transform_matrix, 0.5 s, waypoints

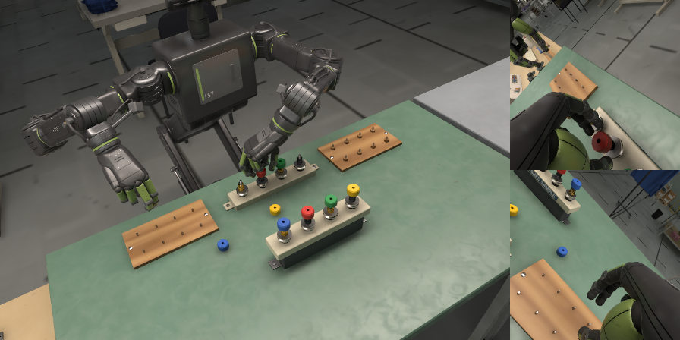R 432 -397 133, -1 0 -100, 99 16 -1, 36, tips 15 21 125, 23 72 125, 6 72 125, -10 41 66, -21 38 59. L 477 -103 84, 0 -1 -100, 37 93 -1, 37, tips 16 -21 124, 24 -74 126, 6 -72 125, -10 -41 58, -22 -40 53. Base. Camera 1113 -468 743, -65 35 -67, 55 83 -10
right matrix: -0.157 0.988 -0.011 0.432 0.988 0.157 -0.001 -0.397 0.000 -0.011 -1.000 0.133; gripper: 0.036; thumb: 0.015 0.021 0.125; index: 0.023 0.072 0.125; middle: 0.006 0.072 0.125; ring: -0.010 0.041 0.066; little: -0.021 0.038 0.059
left matrix: -0.928 0.373 -0.004 0.477 0.373 0.928 -0.005 -0.103 0.002 -0.007 -1.000 0.084; gripper: 0.037; thumb: 0.016 -0.021 0.124; index: 0.024 -0.074 0.126; middle: 0.006 -0.072 0.125; ring: -0.010 -0.041 0.058; little: -0.022 -0.040 0.053
base: 0.000 0.000 0.000

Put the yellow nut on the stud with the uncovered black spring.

right matrix: -0.237 0.971 -0.016 0.482 0.972 0.237 -0.001 -0.294 0.002 -0.016 -1.000 0.111; little: -0.021 0.039 0.059
left matrix: -0.942 0.337 0.003 0.480 0.337 0.942 0.000 -0.058 -0.002 0.001 -1.000 0.127; thumb: 0.015 -0.021 0.124; index: 0.024 -0.073 0.126; middle: 0.006 -0.073 0.125; ring: -0.010 -0.040 0.066; little: -0.021 -0.039 0.059
